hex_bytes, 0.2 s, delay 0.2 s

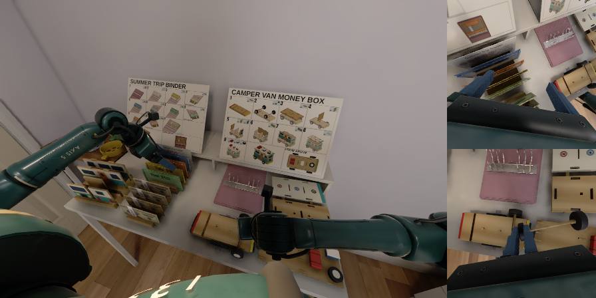R 90 483 237, -1 87 48, 100 -1 4, 11. L -209 388 433, 40 87 28, 60 -2 -80, 110. Base. Head 16 39. Camera 573, 0 62 78, 100 0 0

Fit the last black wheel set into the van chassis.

8177138018D6804671FFF800800800800800800000800800800800800
